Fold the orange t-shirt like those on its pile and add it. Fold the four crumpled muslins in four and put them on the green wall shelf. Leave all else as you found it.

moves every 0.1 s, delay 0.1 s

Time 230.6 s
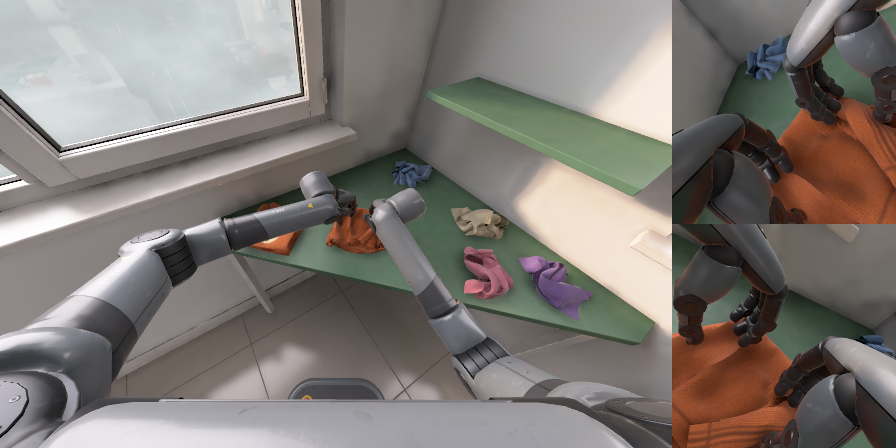C551 R535647368495600500492500600036t517521624i526573625m506573625r485574621e570621262 L509648375504600497442500418036t517480623i526427625m506427625r485426621e426588297 E500550

hold
hold
R500502500 L500502501
R500505500 L500504501
R500506500 L500506500
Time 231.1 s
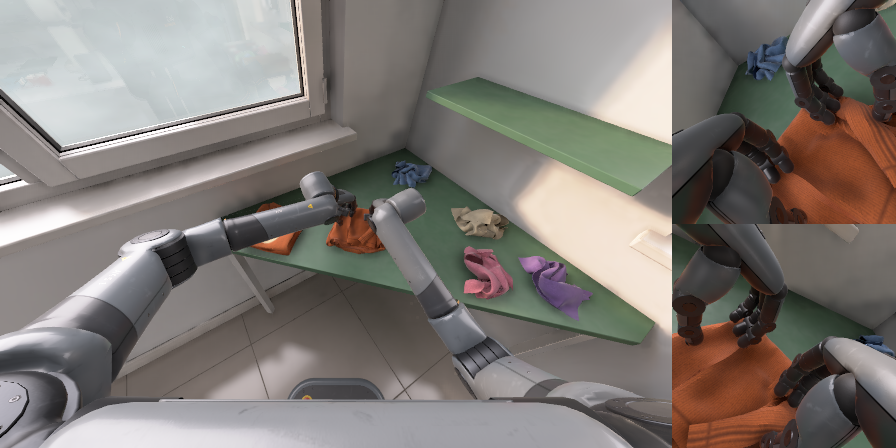C551 R535647368495600500492500600036t517521624i526573625m506573625r485574621e570621261 L509648375504600497442500418036t517480623i526427625m506427625r485426621e427588297 E500550

R500506500 L500506500
R499506500 L500505500
R499506500 L500505500
R500505500 L500506500
R500506500 L500506501
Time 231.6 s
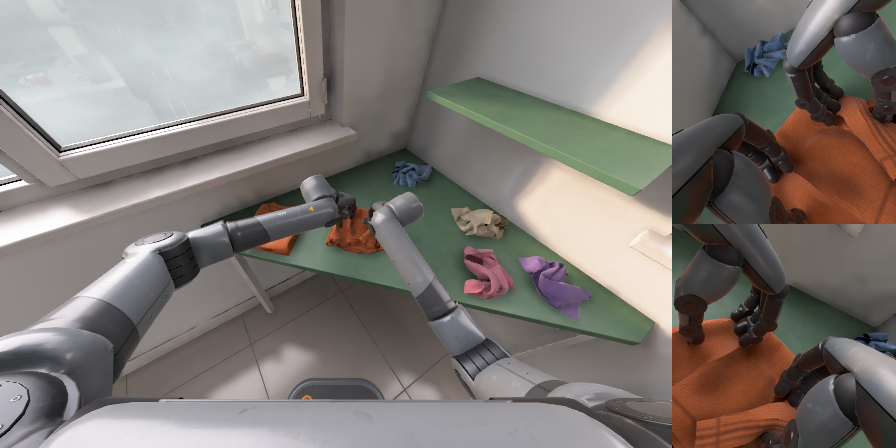C551 R535651368495600500492500600036t517521624i526573625m506573625r485574621e570621261 L509652375504600497442500418036t517480623i526427625m506427625r485426621e428589297 E500550

R500505500 L500504501
L500502500
R500502500
Rm500500499 L500501500
hold
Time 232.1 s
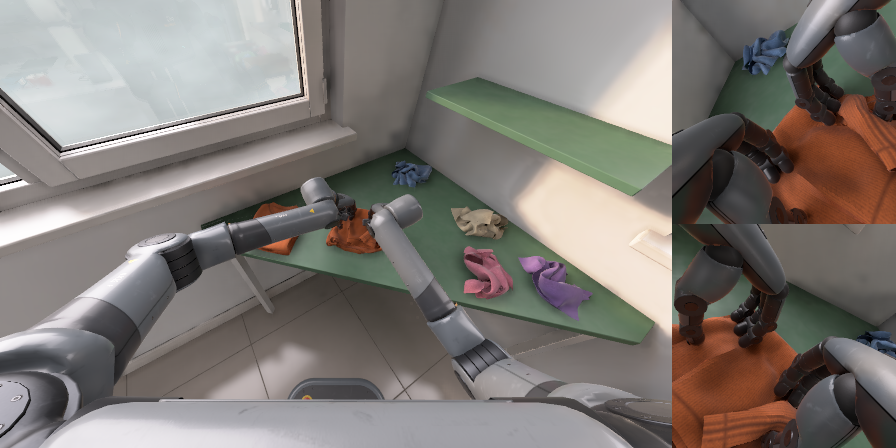C551 R535652368495600500492499600036t517521624i526573625m506573624r485574621e570622261 L509653376504600497442501418036t517480623i526427625m506427625r485426621e428590297 E500550

Rm500501500
Lm500500499
R500501498 L499500498
R499501495 L498501495
R498501491 L498501491
R496501487m500500501 L497501488499499500500
R495500484 L495500484m500500501
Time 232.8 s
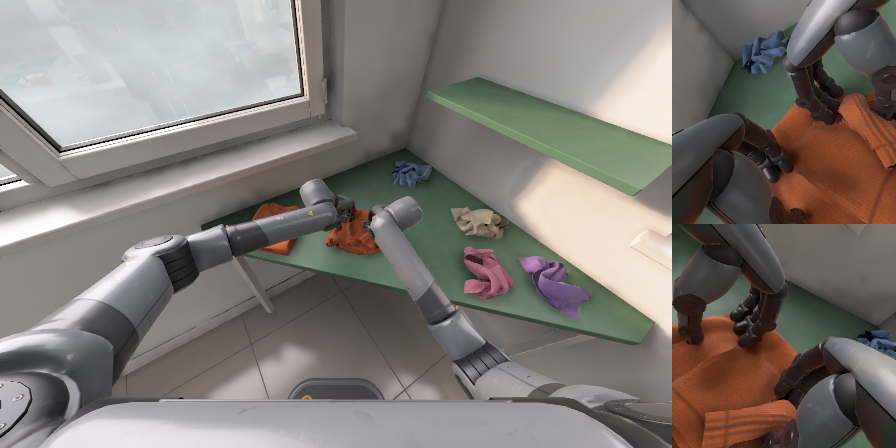C551 R534652366495600500492499600037t517521624i526573625m506574624r485574621e570623258 L509653373505600497442501418036t517480623i526427625m506427624r485426621e425591295 E500550

R495501481 L494500482t499500501
R495501480 L495501481
R494501480499500501500 L495501481
R494501480m500499500 L495501480e486500492
R494501480 L495501480e487500493
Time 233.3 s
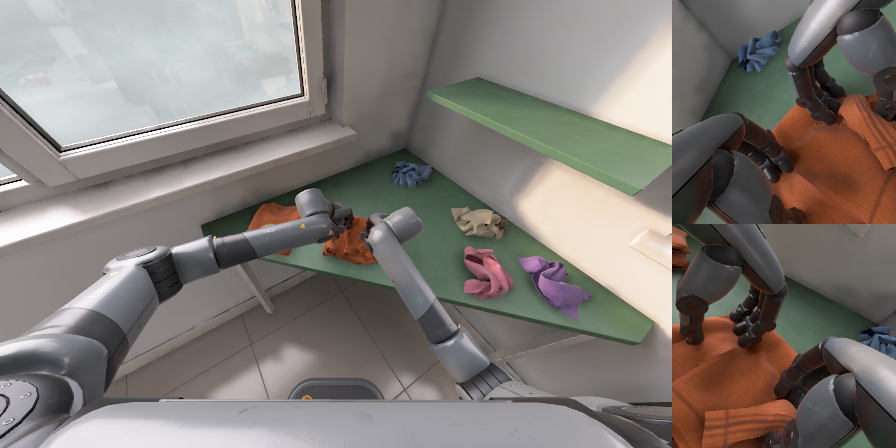C551 R532652356494600500492499600037t517520624i526573625m506574625r485574621e570625249 L506653363504600497443500418036t516479624i526427625m506427625r485426621e418592290 E500550

R494501480 L494501481t501501500
R495501480 L495501481t501501499
R495501480m500499500 L495501481
R495501480 L495501480
R494501480499500500500 L494501480
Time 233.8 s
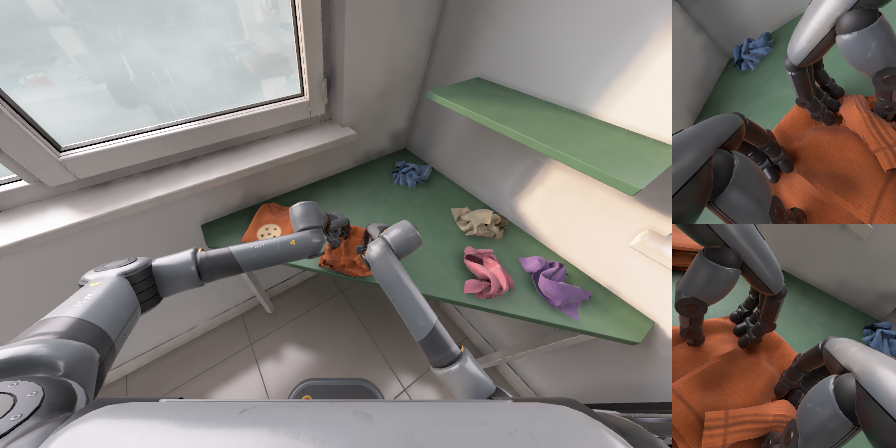C551 R529652345494600500492499600037t517520624i526573625m506574625r485574621e570626240 L503653352504600497443500418036t517479623i526427625m506427625r485426621e411594285 E500550

R494501481 L494501481r500501500
R495501482 L495501483
R496501484m500499500 L496501485
R497501487 L497501488
R497501491 L498501491m500500499
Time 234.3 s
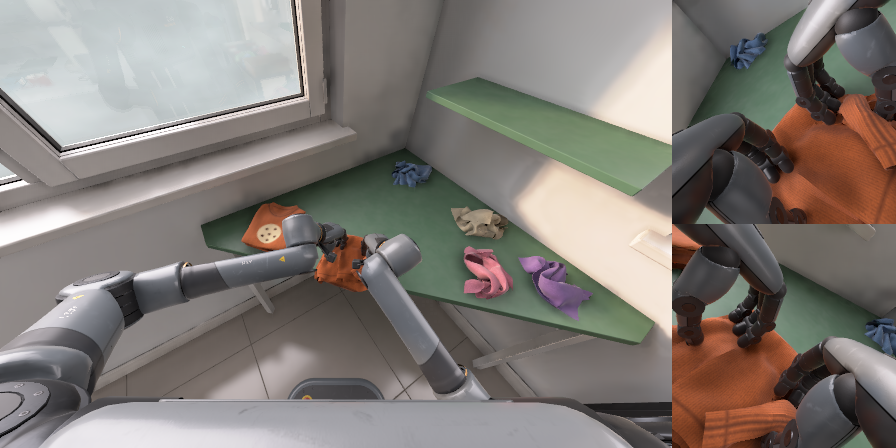C551 R526652336494600500492500600036t517520624i526573625m506573625r485574621e570626233 L501653343504600497443500418036t517480623i526427625m506427625r485427621e407595280 E500550

R498501494 L498501495
Lt500501501
L500501500499500500500
hold
Lm500500501
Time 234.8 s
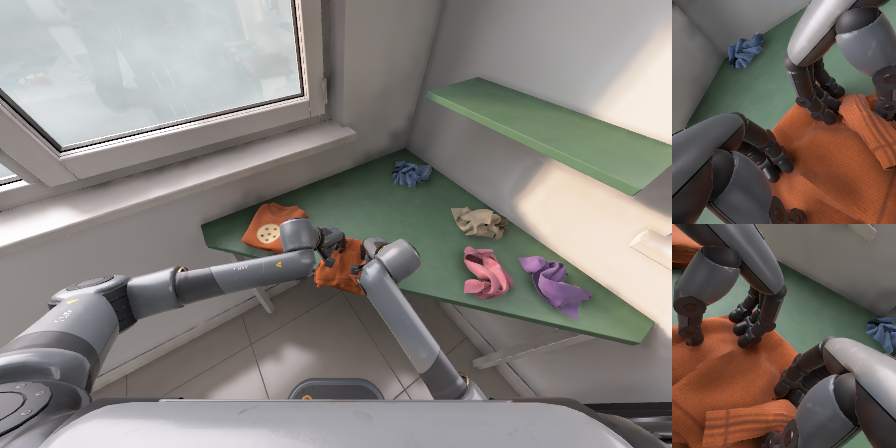C551 R526652334494600499492500600036t517520624i526573625m506573625r485574621e570626231 L500653341504600496443500418036t517480624i526427625m506427624r485427621e406595279 E500550

R500501500 Lr500499500
Li500499500
Re511498505
Re524496510
R500501500e529493514 Lt500501499
Re529492515
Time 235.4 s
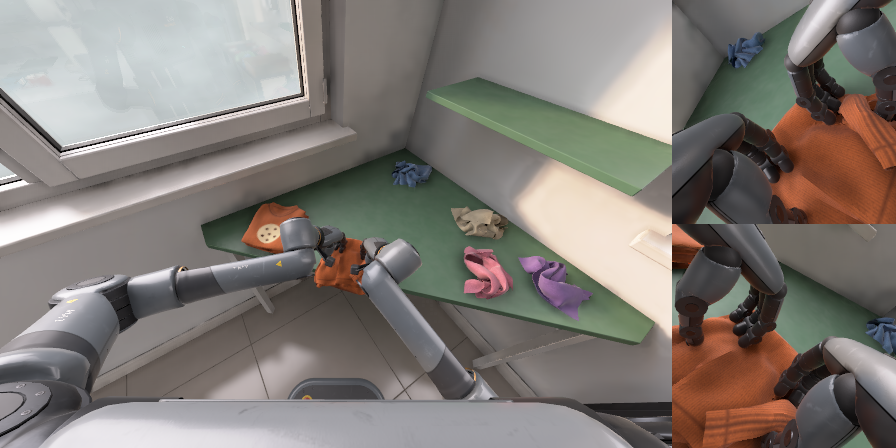C551 R526653334495600499492500600036t517520624i526573625m506573625r485574621e578625235 L500653341504600496443499418037t517480624i526427625m506427625r485426621e406595279 E500550

R499500500t500498500i500502500m500502500r500501500e527491514 L500500500t500503499i500498500m500498500r500498499
R500494499t500492500i501507500m500508500r499507500e517494509 L500494499501500500500t500509500i501491500m500491500r499491499
R500487499501500501500t500487500i501513500m500516500r499512500e507497503 L500487499t500517500i502484500m500484500r499484499
R500480499503501502500t500488500m500517500r499512500 L499481498502499498500t500514500i501488500m500484500r499488500
R500477497504502502500m500510500 L499478497504499497500t500506500i501495500m500493500r500494501
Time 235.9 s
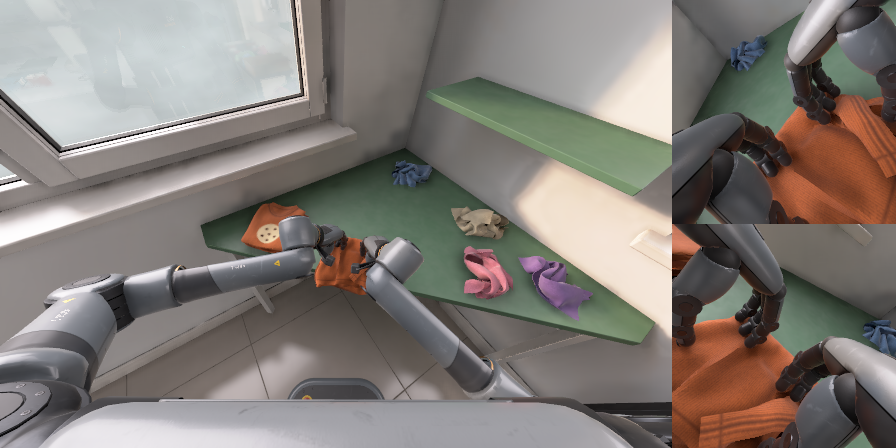C551 R526647334493600502492498600060t517510624i527585625m506587625r484585621e585622239 L500648341505600498443502418064t517494623i527413625m506412625r484413620e404594278 E500550

R499481494506502502500m500501500 L498482495506499497500m500500499r500500501
R499487492509502503500m500497500 L497487492508499496500m500502500
R498491489511502504500 L496490488509499496500m500502500
R497493485512502504500 L496491484510499496500
R497494482513502504500 L495493481511499496500
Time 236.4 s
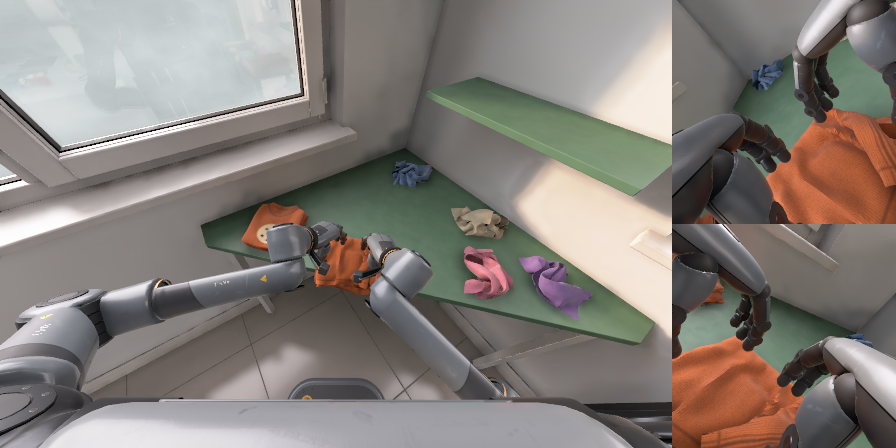C551 R525640329488597519497481598065t517506624i527586625m506588625r484588621e586621227 L498640336512598514446518418065t517494623i527413625m506413625r484413621e399596269 E500550

R497495481514502505500 L494495480512499496500e489508470
R496496479514502505500 L494496479513498496500
R495497478515502504500 L495497478513498496500
R495498479516501503500e493486455 L495498478513498497500
R495499480516500502500e489484457 L495499479513498497500
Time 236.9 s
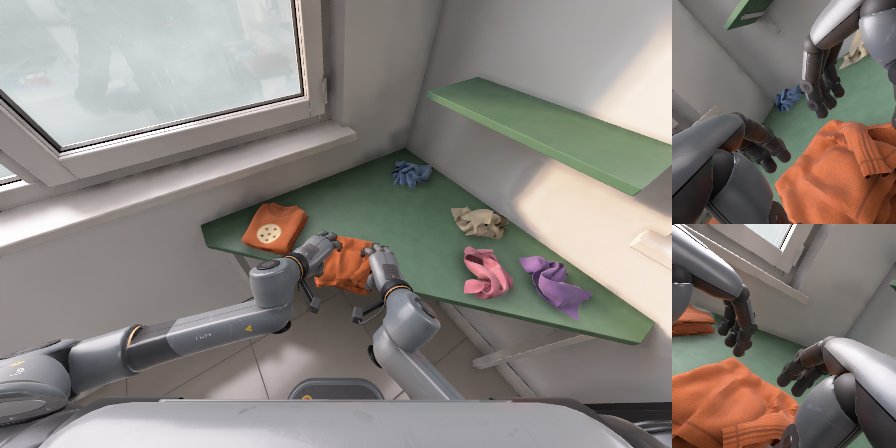C551 R523638319481588544502455589064t517506624i527587625m506588625r484588621e585616204 L495637326517591537450540423065t517494623i527413625m506413625r484413621e395602250 E500550

R496500481515500501500e485484460 L495501480513497496500
R496502482514500500500e491484469 L495502481513497496500
R495505483513500499500e502487482 L496505483513498497500
R494510484513499498500 L497508484514499497500
R494514484513499498500 L496514484514500497500
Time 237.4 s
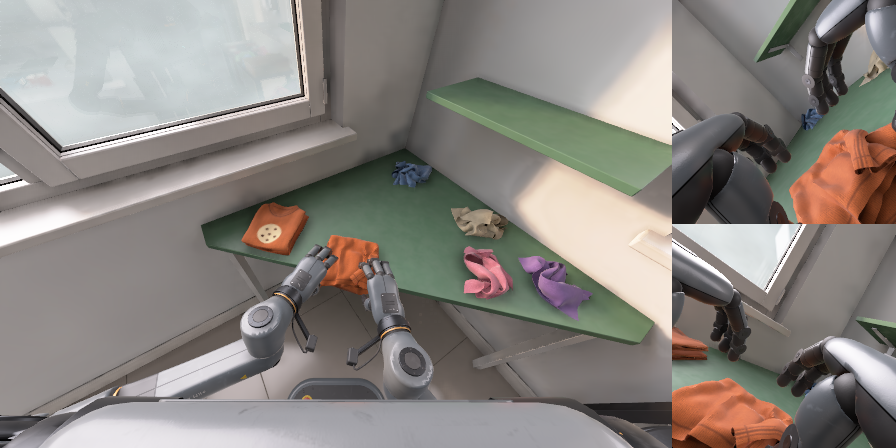C551 R520639310482574565501434575064t517506624i527587625m506588625r484588621e584608191 L493638317520578559456561434065t517494623i527413625m506413625r484413621e397607228 E500550

R495516485513499497500 L496518484513501497500
R496519485513499496500 L496522485512501497500
R496521486513500496500 L495524486512501496500
R496521488512500496500 L496522487512501496500
R496519490510500497500 L497520489510502497500
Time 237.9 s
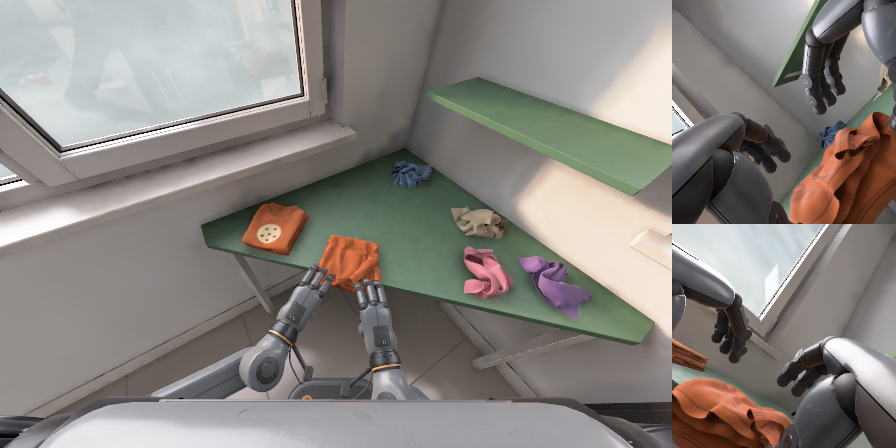C551 R518648302486557581495418557064t517506624i527587625m506588625r484588621e593609200 L491648309524561576460577451065t517494623i527413625m506413625r484413621e396605225 E500550

R497515492507500498500 L498515491507501497500
R498510494505500498500 L498511494505501498500
R499505497
L500502500501500500500
hold
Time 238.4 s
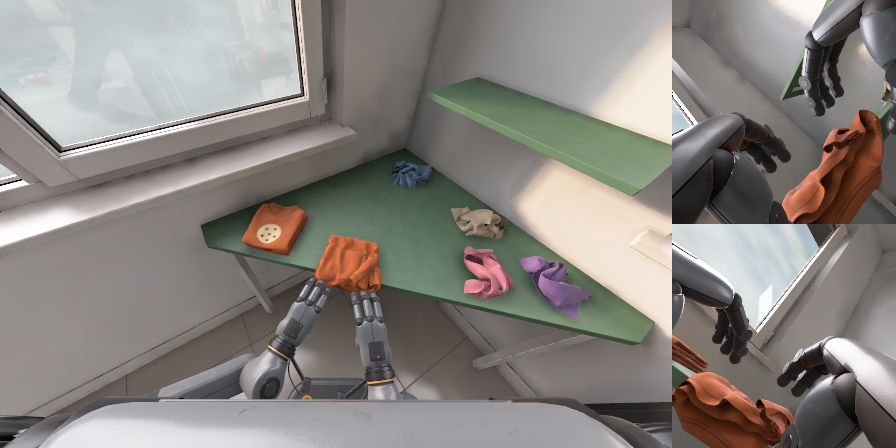C551 R517653300487550586493414550064t517506624i527587625m506588625r484588621e593611203 L490653307527553580461582458065t517494623i527413625m506413625r484413621e396606227 E500550

hold
R500501500502501501500t500496500i500504500m500503500r500503500 L500501500500501498500t500502500i500497500m500497500r500497500
R500502499503502501500t500491500i501510500m500509500r499509500 L499503500502501496500t500508500i501492500m500492500r499492500
R500503500505503501500t500486499i501514500m500514500r499514500 L499505500503502494500t500512501i501487500m500486500r499488500
R501505501507503501500t500485498i501515499m500516500r499515500 L499507501504502492500t500515499i501485499m500484500r499487500
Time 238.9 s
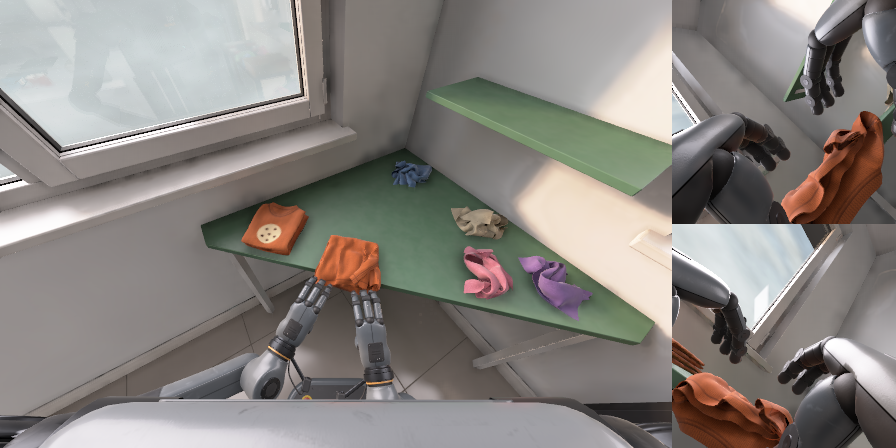C551 R517653300489546588495411546082t517498624i528597625m506596625r483596622e591613204 L490654307531550581465585461080t517501624i528405625m506405625r483405621e397606229 E500550

R501506502508502502500e491508506 L499508503506502492500t500512498i501489498m500488500
R501506503508502501500r499505499 L500510503507502492500r499493500
R502506504508502501500 L501509503507502492500r500495500
R502506505508501501500i500502499 L502509504506501493500
R502506506508501500500r500501500 L502509506506500494500
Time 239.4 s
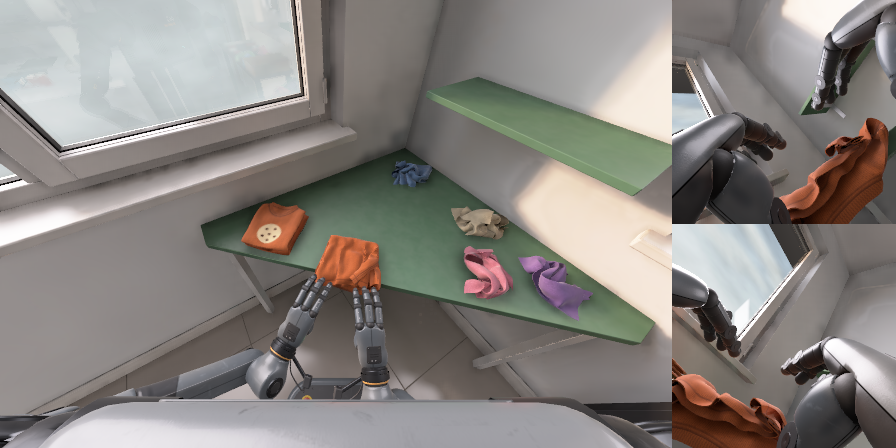C551 R518656302491532594499405532096t516487622i529604624m506607625r482606621e587617209 L491658308540534585478594473096t516513622i529394623m506393625r482393621e402611235 E500550

R502506507507501500500 L502508508506500495500
R503506509507500500500 L502508509506500495500
R503506511506500500500 L503508511505500496500
R504505515505500499500 L505507516505500497500
R505504519504500499500 L506505519504500499500
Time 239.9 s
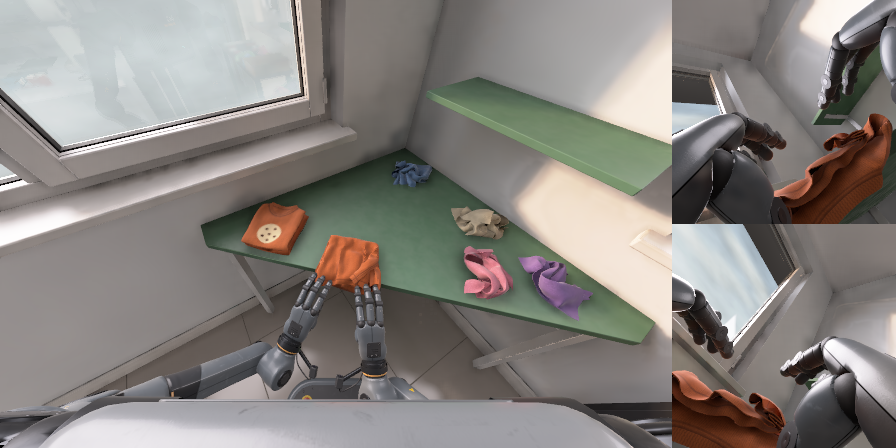C551 R520658307492520598499402520096t516487622i529602625m506607625r482607621e584621216 L492662314542521588486598484096t517513622i529394623m506393625r482393621e411617241 E500550

R505504517503500499500 L505503517503500500500
R504503512502500499500 L503502512502500500500
R502501506 L502501506
L501500502
hold
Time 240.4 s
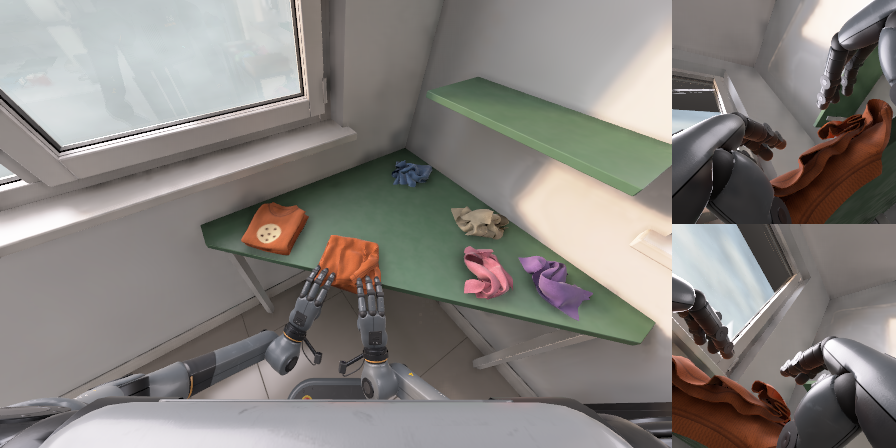C551 R521659313492516598498401516096t516487622i529602625m506607625r482607621e583622221 L494663320542517589486598487096t517513622i529394623m506393625r482393621e415618246 E500550

hold
R500500501
R501500503 L500501502
R501500504 L501501504
R502500505 L502500505
R502500506 L501500505
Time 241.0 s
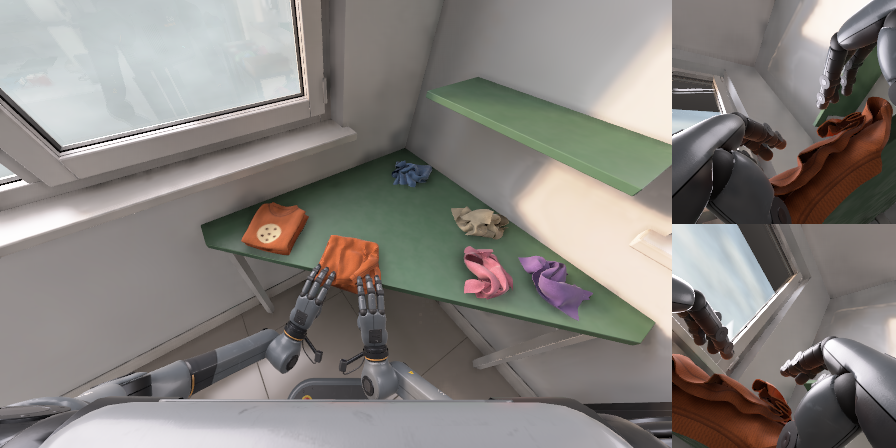C551 R522659314492517598498401517096t516487622i529602625m506607625r482607621e583622222 L494663321542517589486598487096t517513622i529394623m506393625r482393621e415618246 E500550

R502500506 L501501505
R501500505 L502501505
R501500505 L502500506
R501500505 L501500506
R502500505 L501501505
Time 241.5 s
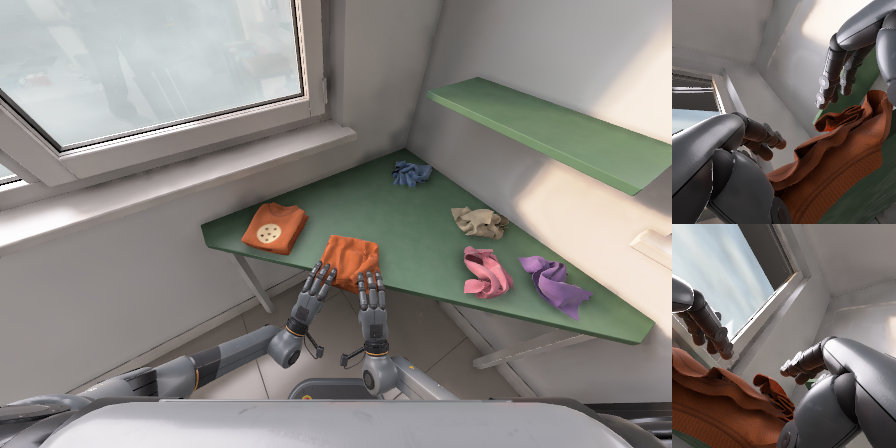C551 R522660318492517598498401517096t516487622i529602625m506607625r482607621e583622224 L495663324542517589486598487096t517513622i529394623m506393625r482393621e417619248 E500550

R502500506 L502501505
R501500506 L502500505
R501499505 L501500505
R501500505 L501501505
R502500505 L501500505
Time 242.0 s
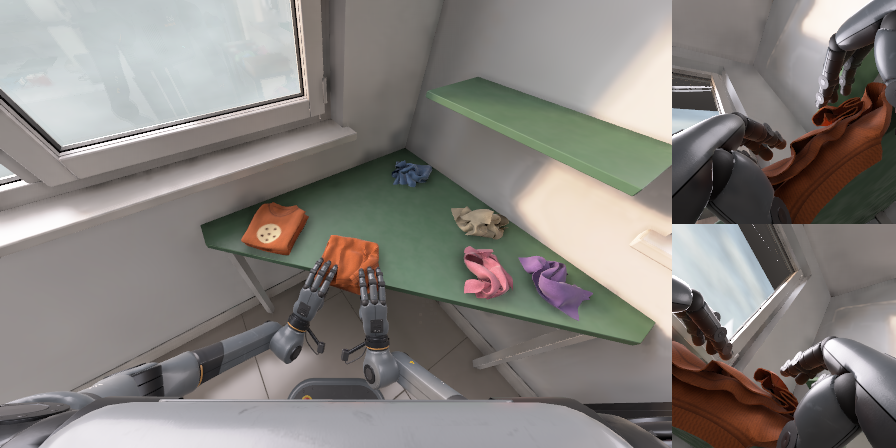C551 R523659321492517598498401517096t516487622i529602625m506607625r482607621e583622226 L495664327542518589486598487096t517513622i529394623m506393625r482393621e418619250 E500550

R502500506501500500500 L502500505501500500500
R502500506 L502500505
R501500506 L502501505
R501500505 L501501505
R501500505 L501500505
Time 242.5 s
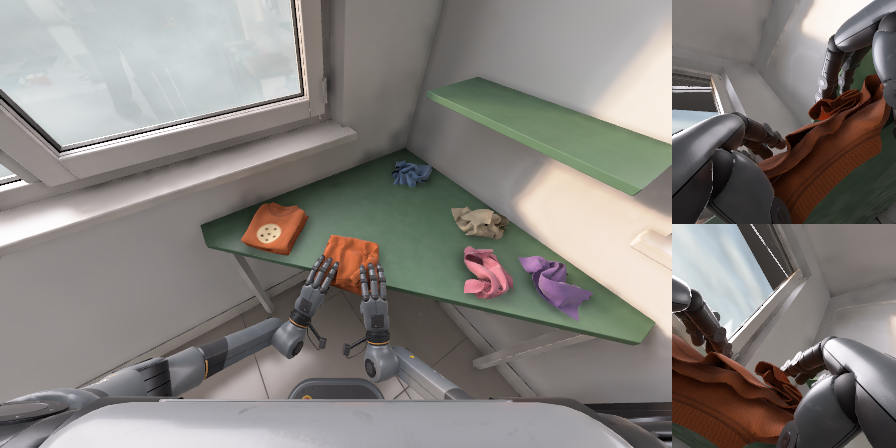C551 R524659324492516598498401516096t516487622i529602625m506607625r482607621e583623228 L496664330542517589486598488096t517513622i529394623m506393625r482393621e420619252 E500550

R502500505 L501500505
R502499505 L501500505
R501500505 L501500505
R501500504500499500500 L501500504
hold
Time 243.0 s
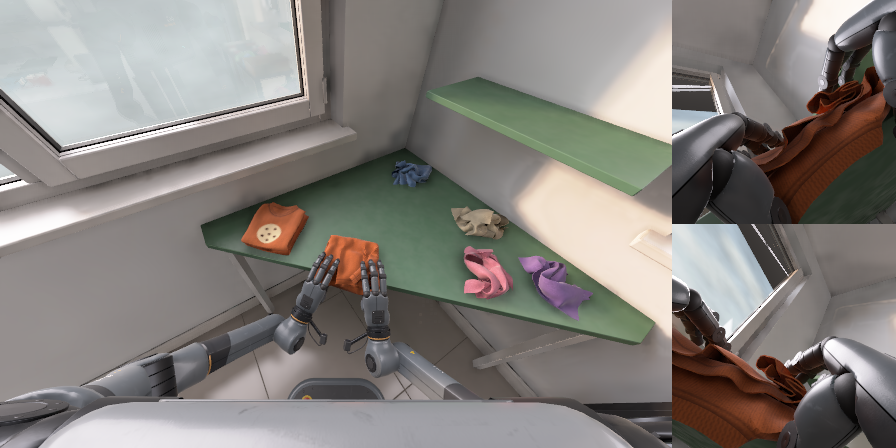C551 R525659326491516598498401516096t516487622i529602625m506607625r482607621e583623230 L497664332542517589486598488096t517513622i529394623m506393625r482393621e421619254 E500550

hold
L500500499
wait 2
R500499499t500504501i500497500m500495500r501495500 L500499499t500495502i499510502m500505500r500505500
R499498498t500510502i499491500m500490500r501489500 L500499497t500490502i498516502m500510500r501511500
R499497497t500510502i499490500m500488500r501488500 L499498496t500489502i499515501m500512500r501511500
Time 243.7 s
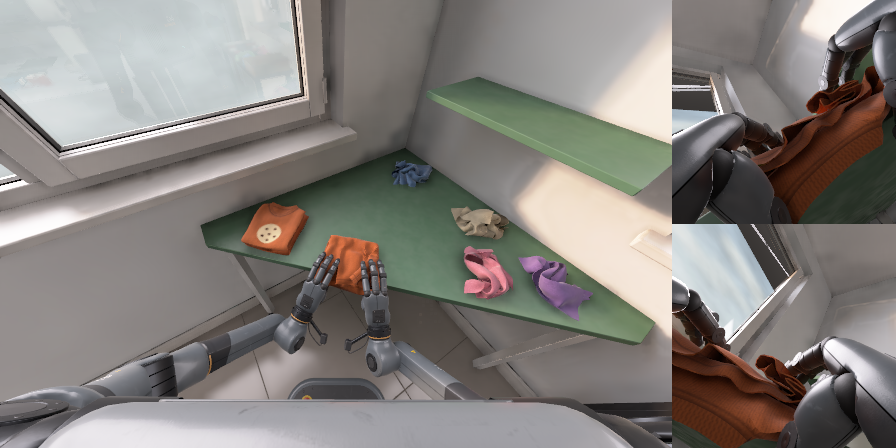C551 R525659326491516598498401516091t517492623i528597626m506602625r482602621e583623229 L497664332542517589486598488092t517509623i528403625m506398625r482398622e421619253 E500550

R499497497499501499500t500512501m500488500r501488500 L499497496t500489501i499511500m500512500r501511499
R499497496t500511500i499494499m500488500r501488500 L499497496t500489500i499510500m500512500r501511500e496500494
R499497496500500500500t500509499i499491499m500488500r501488500 L499496496t500490500i500505500m500512500r501511500e496500493
R499497495t500509500i499490500m500490500r501494500 L498496496t500491500i500504500m500510500r501511500
R498496494t500499500i500496500m500495500r500495500 L498496494t500492500i500504500m500505500r500505500
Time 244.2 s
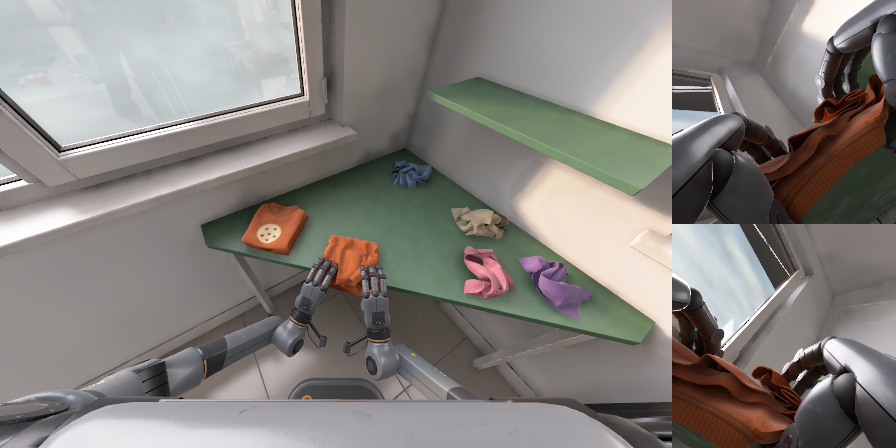C551 R524658324492517598497401517061t517506624i527583625m506583625r484584621e584622227 L496662330542517589486598488059t517492624i527417625m506417625r484416621e419619251 E500550

R498495493t500505500i500498500m500499500r501494500 L498495493t500498500m500503500r500504500
R497495493t501518499i500493499m500497499 L498494493t500498500
R498495493t502530496i499487498m500494498 L498494494t500501500r500504500
R499496495t501524497m500493499r500497500 L499494494t501490499i500506499m500503499r501506500
R498496495t501524496i499490499m500492499r501494500 L499495495t501481497i499511498m500506498
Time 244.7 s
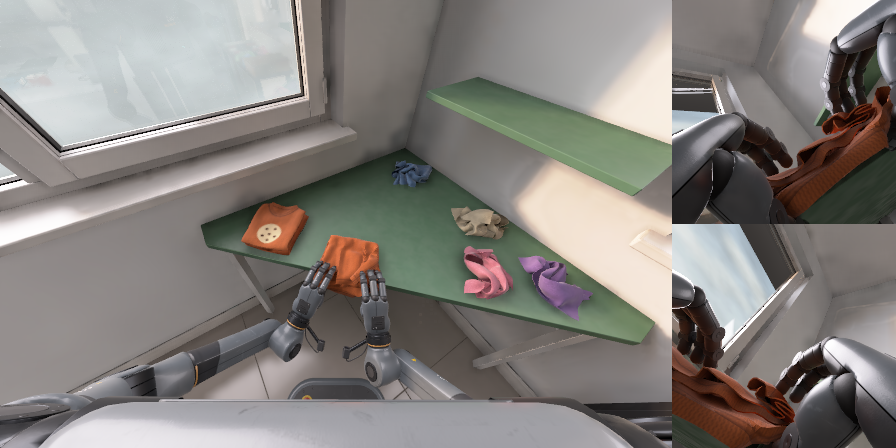C551 R523656320492517598497402517044t517513624i526571623m506576623r485578621e585621224 L495659326542517589486598488050t517487624i526421625m506420625r485422621e415618248 E500550

R498494494t501519497i500496500m500495500r501493500 L499496496500500500500t501480497i499512499m500507499r500505500
R499497495499500500500t500508499i500497500m500495500r501491500 L499496496499500500500t500489498m500507499r501506500
R499500497t500497502i500499501m500496501r501492500 L499496497t500498500m500506500r501508500
R499500499499500500500t499495502r501493500 L499497498t500503501m500505501r501508500
R500500499m500498501 L500497499499500500500t499504501r501506500
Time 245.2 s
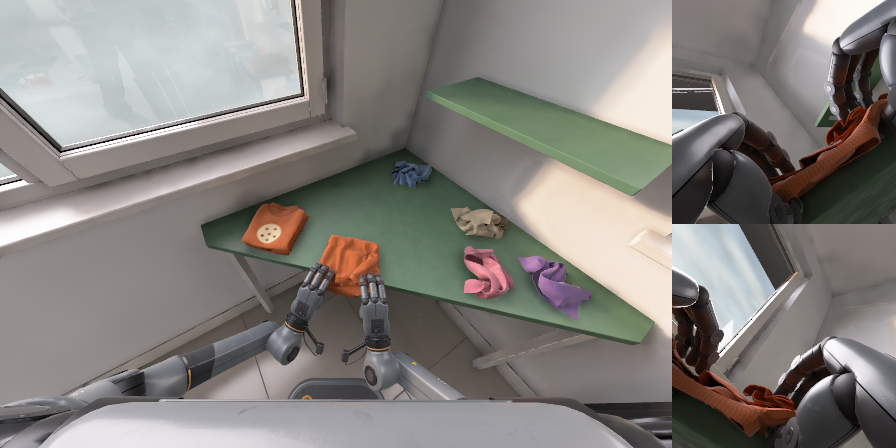C551 R522655319492518598498402518022t517528623i525566624m506569624r486566621e586621223 L495657325542518589486598487023t518471622i525433624m506430624r486432621e413617246 E500550

Rm500497500r500496500 L500498499t499504501r500504500
R500500499t500499500r500497500 Lm500501500r500503500
Rt500499500m500498500r500497500 Lt500502501i500500501m500501500
Lr500502500
Rt500499500 Lm500501500
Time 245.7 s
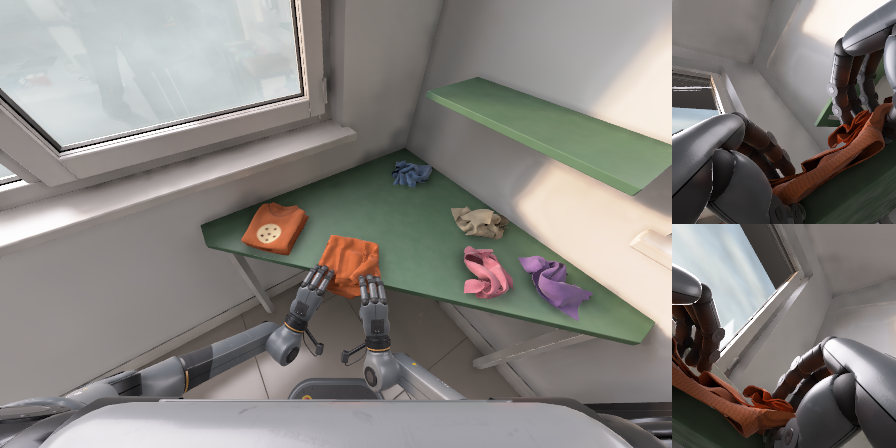C551 R523655318492518598498402518023t517526623i525566624m506566624r486561621e586621223 L495657325542519589486598486026t517475623i525433625m506432624r486437621e412617246 E500550

Li500501500m500501500r500502500
Rt500499500 Lm500502500
Rt500501500i500499500 Lt500498500i500502500
R500500500499500500500t501509498i500495499m500497499 Lt501490498i500506498m500504499r500501500
Rt502519495i499490497m500495498 Lt502480494i499511496m500506498r500501500
R500501500499500501500t503525491i499486495m500492497r500499500 L500500500499500501500t502473491i499515495m500509497r500502500
R500502500t502520493i499488496m500493498r500498500
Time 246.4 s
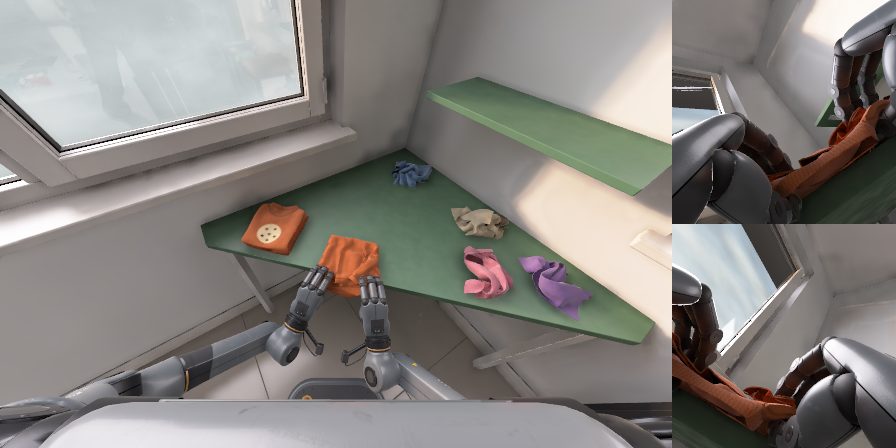C551 R522655319491519598498402519006t518538620i525559622m506561622r486561621e586621223 L495657325542519589485598485003t518461620i525442622m506439623r486440621e412617246 E500550

R500502499499500500500 L499501500m500505499r500502500
R500501500499500500500t502515494i499489497m500495499r500498500 L499501500499500500500t502485494i499511497m500505499r500503500
Rt502516493i499487496m500494498r500497500 L500501500t502484493i499512496m500506498
R500501500499500501500t502517493 L500501500499500500500i499513496m500507498r500503500
Rt502518493i499486495m500493498r500497500 L500500500499500501500t502482492i499514495m500507498r500503500
